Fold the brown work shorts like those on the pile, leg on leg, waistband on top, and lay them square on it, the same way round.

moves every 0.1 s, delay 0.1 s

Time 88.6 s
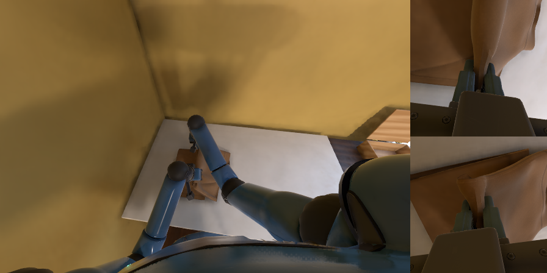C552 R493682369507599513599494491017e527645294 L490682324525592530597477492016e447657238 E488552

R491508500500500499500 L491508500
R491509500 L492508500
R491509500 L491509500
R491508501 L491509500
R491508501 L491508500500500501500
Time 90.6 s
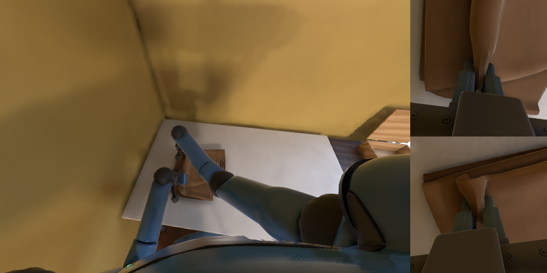C552 R475700370512598513599489491017e516638299 L471700326522593529598480491016e445657231 E488552

R492502500500500499500 L492502500
R492503501 L492502501
R493503501500500499500 L493503501500500501500
R494502500 L493503500
R494502500 L494502500
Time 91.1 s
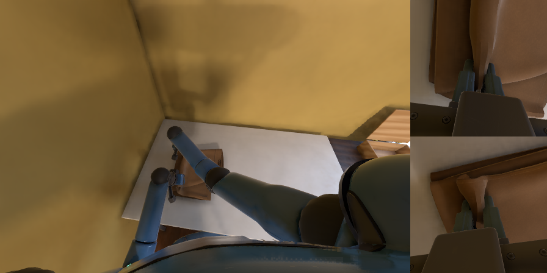C552 R471702371514598513599487491017e512634301 L468701326521593529598481491016e445657231 E488552

hold
L498500500500500501500
L499500500
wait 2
R498501500 L499501500
L498502500
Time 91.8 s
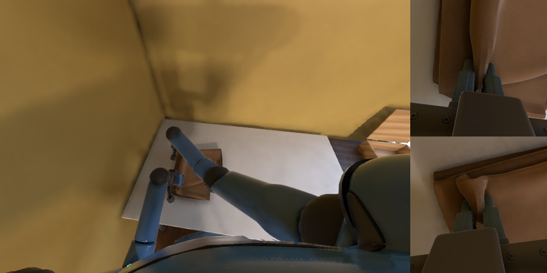C552 R470702371514598513599487491017e511633301 L466702326521593529598481491016e444657231 E488552

R497501501 L497502500
R496502501 L496503500
R496502500500500500500 L496503500
R497502500500500500514 L496503500500500501515
R496502501500500501509 L495503501500500502509
